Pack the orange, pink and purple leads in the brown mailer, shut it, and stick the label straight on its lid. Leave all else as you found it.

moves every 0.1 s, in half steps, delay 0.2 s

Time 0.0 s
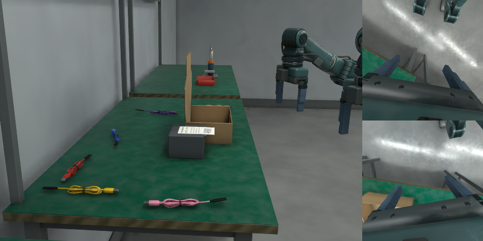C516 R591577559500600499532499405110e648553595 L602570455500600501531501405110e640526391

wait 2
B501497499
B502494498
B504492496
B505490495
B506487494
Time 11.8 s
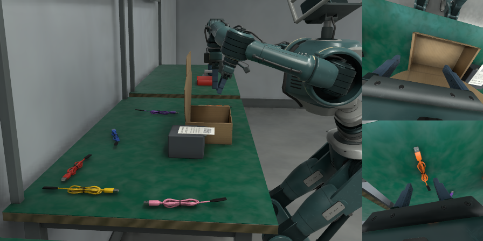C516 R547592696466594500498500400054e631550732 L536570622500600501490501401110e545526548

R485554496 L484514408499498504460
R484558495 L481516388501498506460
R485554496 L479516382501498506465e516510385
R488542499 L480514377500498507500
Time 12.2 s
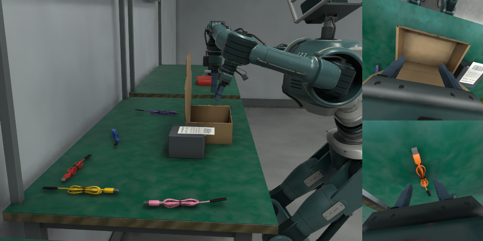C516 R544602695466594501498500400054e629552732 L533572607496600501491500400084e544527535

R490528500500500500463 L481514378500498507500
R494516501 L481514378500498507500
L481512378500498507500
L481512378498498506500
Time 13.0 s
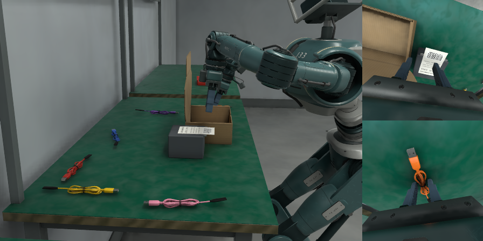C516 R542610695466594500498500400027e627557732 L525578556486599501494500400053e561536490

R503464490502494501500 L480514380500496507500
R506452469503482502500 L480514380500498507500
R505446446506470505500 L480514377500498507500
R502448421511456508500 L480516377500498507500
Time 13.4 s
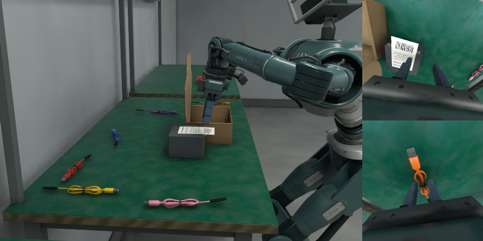C516 R542603693464593500504501400028e626557732 L520581527480598501496500400053e581542473

R498452403513446510500 L478516379500498507500
R492460391513442512500e423542480 L479518382500498507500
R487466388513442512500e410540473 L479520382500498507500
R480474387513442512500 L477524380500496507500
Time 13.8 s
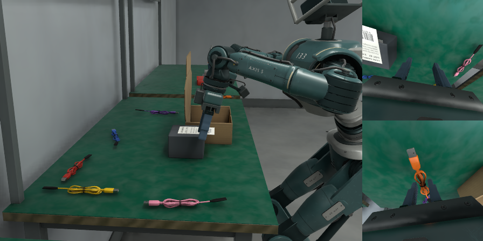C516 R542594677460591495534510407027e619561730 L516584505476597501497500400053e591546468

R474478388514440511500 L476526379500496507500
R470482387514440511500 L476530382500498507500
R467486388513442512500 L475534386500498507500
R461490388513442512500 L476536399498498506500
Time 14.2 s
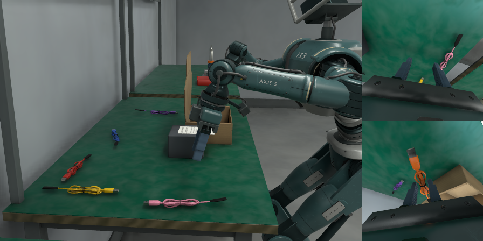C516 R537588650456588485572525435027e593571719 L510590477470595501499501400053e600548465

R460492390512442511500 L477534418498498506500
R457492390512444511500 L482526447
R455492394512450511500 L490514470499498504500
R454492401508464509500 L496506489
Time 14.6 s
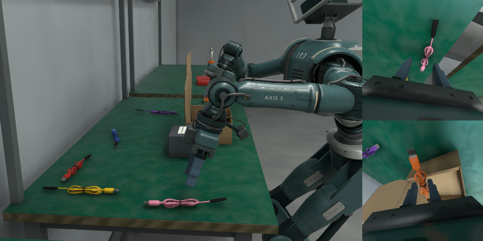C516 R529586627457587474589536472027e575572704 L506597459467594500500500400053e599549465

R457492410504476505500
R466492435500488503500 L499500502
R477494458
R489498482 L499498502
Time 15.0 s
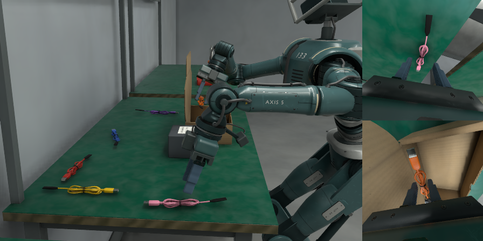C516 R520584608459586470591540492027e564570689 L505598457466594500501500400053e599549465

R496500495
hold
hold
R500500500
hold
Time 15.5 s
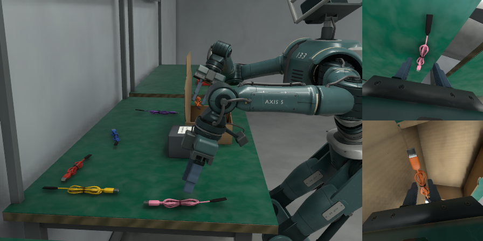C516 R519584606459586469591541492027e562570687 L505597457466594500501500400053e599549465

R500504500 L497504500
R503512500 L494514501
R503528500 L489530502
R503546500502498501500 L484542501
R503560500 L482546501e479500504
R503570500 L483544500e479500504
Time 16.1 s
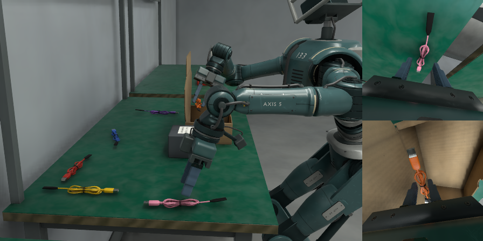C516 R519586605459586469591541492027e563571687 L504600458466594500501500400053e597549466

R500570500 L487532500500498500464e482502504
R500564500 L493520500e490504503
R500548500 L496508499e496500502
R502530501 L498502499
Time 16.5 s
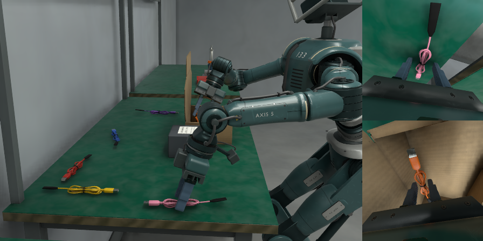C516 R519602605459586469591541493027e567580689 L500610458466594500502500400044e593550467

R502518501500500500511
R500508500
hold
hold
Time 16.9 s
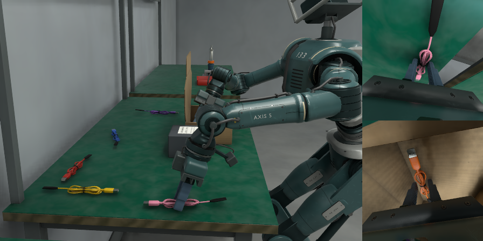C516 R520607605459586469591541493028e569582690 L500610458466594500502500400027e593550467

L502494501
L503484500
R503496500 L505468506500504500500
R503486500 L510456520500510500500
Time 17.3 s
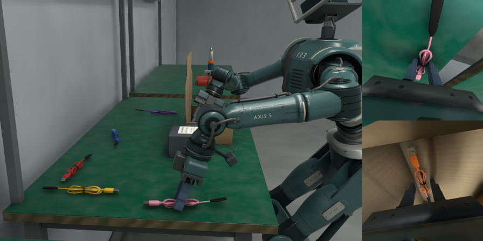C516 R519607605458585469591542492038e569582690 L500610458466594500502500400027e593550467

R501464498 L516452545500518500500
R500440500 L523452572500528500500
R504426505498504499500 L529458592500536500500
R511422518497510498500 L530464603501540498500
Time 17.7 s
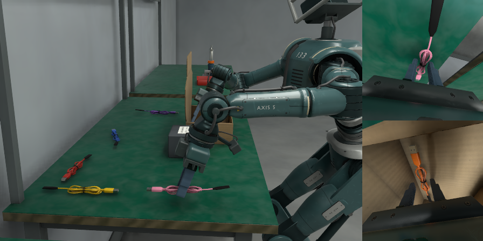C516 R520602605459586469591541493038e567578689 L503600464466594503492500400027e597549466

R520430543494524495516 L530470610501540498500
R530446573490540493500 L529474614503542500500
R532468597489550492500 L528478613503542500500
R526486612487556490500 L526480612501542498500
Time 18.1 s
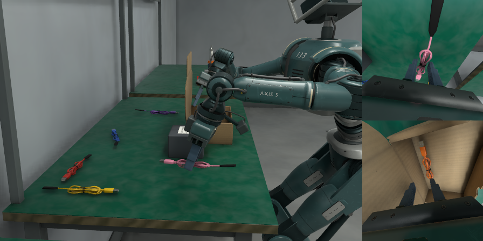C516 R522589610458586471591539484039e566574691 L508594483468594510468500405027e600548465

R512498621487558488500 L525482616501542498500
R496510625487560488500 L525484616500542500500
R474518621486560489500 L525486614502542501500
R456524615486560489500e535502526 L522488614503542500500e456484515
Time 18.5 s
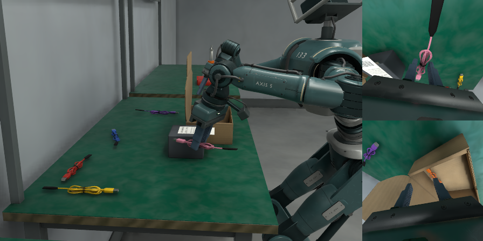C516 R527584632454587480580530447054e576573705 L514589507473594520441500419027e597548466

R441526606488560489500e526500522 L521490616501542498500
R426530592487560490500e506498505 L519488614500542500500
R411530576487560490500e484500485 L521492616500542500500
R401532556487558490500 L520494613503540500500
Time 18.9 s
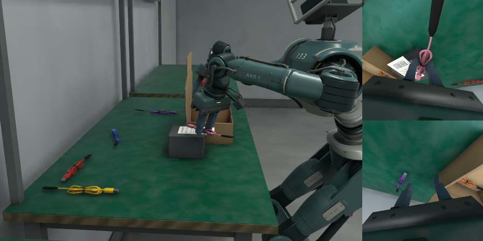C516 R519589656456589491551517416054e585574713 L519587531480594527419500441027e588545469

R395526536487558490500 L518494613503540500500
R394520518489556492500 L518494613500542500500
R409514504492546494500 L516496615500542500500
R435508496495532496500 L515496614502540501500
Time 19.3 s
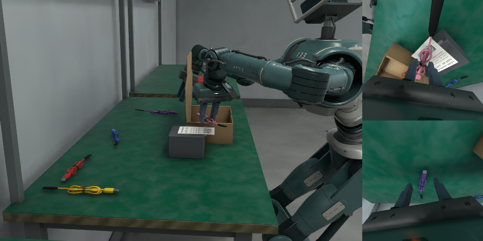C516 R499595669461592500512505401054e578574707 L524585555489594533405500467027e574542477

R464502495497516498500 L513498612502538501500
R484500495499506502500 L512498614500532500500
R495500496 L509500612500522500500e442490587
L508502606502512501500e451492588
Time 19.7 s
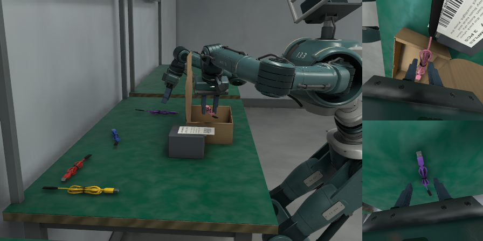C516 R484597669467594505486500401054e568571695 L527585582500594534400500500027e555541497

L504502588502506501500e465492574
L500502563
L501500536
hold
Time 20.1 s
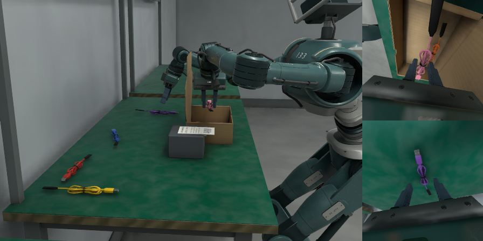C516 R484597669466594505486500401054e568572695 L529585603503594534400500509027e547539513

hold
L498500499
hold
R497506500 L500506500
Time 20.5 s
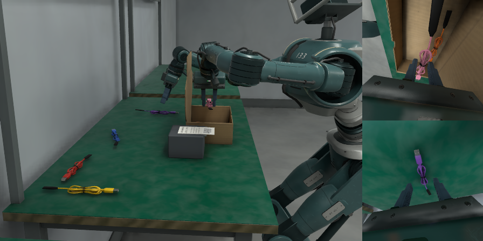C516 R484597669466594505486500401054e568572695 L529585605503594534400500508027e546539514

R493514500500502500500 L500514500500502500500
R487528500 L500528500
R482542501500504500500 L501546498500502500500
R482548501 L501562498
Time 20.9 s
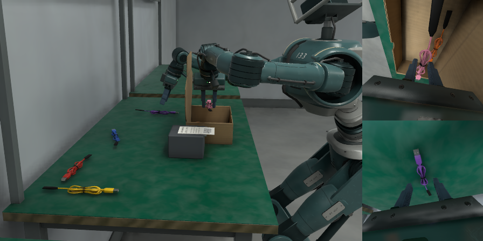C516 R483599669466594505486500401054e567572695 L529587606503594534400500509027e546540514

R483544502500502500500 L501570498500502500500
R489532502500502500463 L501568498e498526503
R493520500 L501558498
R497508500500500500500 L500542500500500500511
